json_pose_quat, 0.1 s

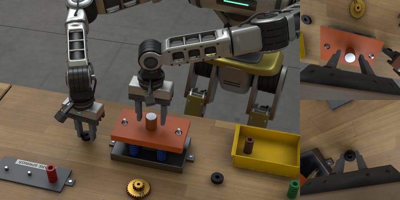R 497 -312 30, 0 0 -100, 2 -100 0, 32. L 459 -120 133, 0 0 -100, 15 -99 0, 56. Base. Camera 1308 252 972, -70 -31 -64, -40 92 -1
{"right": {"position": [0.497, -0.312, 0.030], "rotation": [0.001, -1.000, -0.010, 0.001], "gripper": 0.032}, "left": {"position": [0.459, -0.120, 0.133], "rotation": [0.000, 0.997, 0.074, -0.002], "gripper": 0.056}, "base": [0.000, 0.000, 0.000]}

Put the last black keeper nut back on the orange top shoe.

{"right": {"position": [0.493, -0.292, 0.071], "rotation": [0.000, -0.996, -0.084, 0.001], "gripper": 0.001}, "left": {"position": [0.462, -0.091, 0.159], "rotation": [0.000, 0.991, 0.135, -0.002]}}
